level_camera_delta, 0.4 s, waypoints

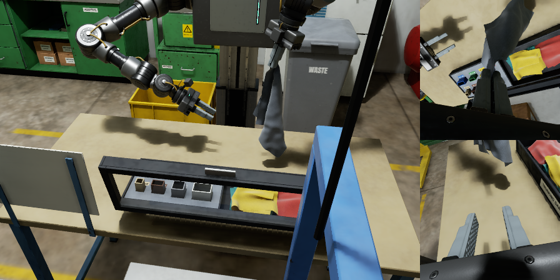R 2 718 1133, 86 47 -19, -22 -1 -98, 35. L 199 473 1047, -26 96 1, 60 17 -78, 2. Base. Camera 884, 0 60 80, 100 0 0

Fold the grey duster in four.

R526493495497504488495 L500499497500526500499 B500500500
